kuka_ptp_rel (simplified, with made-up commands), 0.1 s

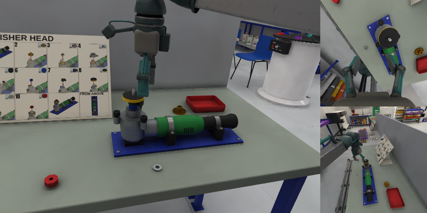R joints 36 97 200 200 0 -97 -14, 739 -503 208, 0 0 -100, -37 -93 0, 72. Torso joints 687. Base. Camera 846 -5 403, -25 -86 -44, -97 25 7

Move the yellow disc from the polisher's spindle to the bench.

PTP_REL {A1 0.39, A2 -0.41, A3 4.9, A4 4.9, A5 0.00, A6 0.41, A7 -0.39}
